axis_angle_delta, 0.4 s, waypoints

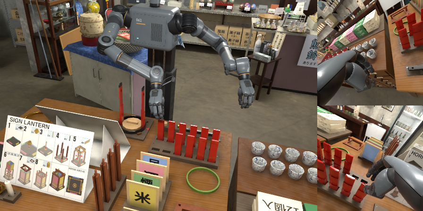R 521 238 183, 4 26 -96, 99 9 7, 22, tips 17 27 123, 25 66 125, 6 66 125, -13 40 67. L 271 619 206, -1 0 -100, -82 -57 0, 17, tips 17 -30 123, 25 -63 125, 6 -63 125, -13 -40 67. Base. Camera 1619 616 938, -81 -29 -51, -36 93 4

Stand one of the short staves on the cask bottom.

right position: -0.1 -0.1 -2.6; rotation: -0.09 -0.02 1.00 1.1; gripper: 2.2; thumb: 0.0 0.0 0.0; index: 0.0 0.0 0.0; middle: 0.0 0.0 0.0; ring: 0.0 0.0 0.0
left position: 0.0 0.0 0.0; gripper: 1.7; thumb: 0.0 0.0 0.0; index: 0.0 0.0 0.0; middle: 0.0 0.1 0.0; ring: 0.0 0.0 0.0
base: 0.0 0.0 0.0
